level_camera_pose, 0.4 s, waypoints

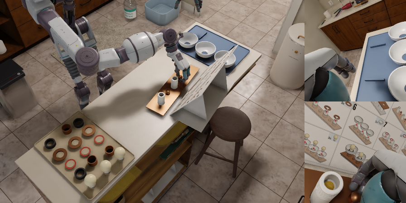R 163 1222 1182, 0 100 1, 57 1 -82, 26, tips 21 35 153, 33 81 154, 9 81 154. L 223 1073 1639, 0 100 -1, -99 0 14, 119, tips 22 14 152, 34 -130 153, 9 -130 155. Camera 1267, 0 78 63, 100 0 0
R541806546500600501557501418026t500500500i500500500m500500500 L556768660500600499401500514119t500500500i500500500m500500500

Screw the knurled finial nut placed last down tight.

R540806546499600501592501460025i500499500 Li499501500
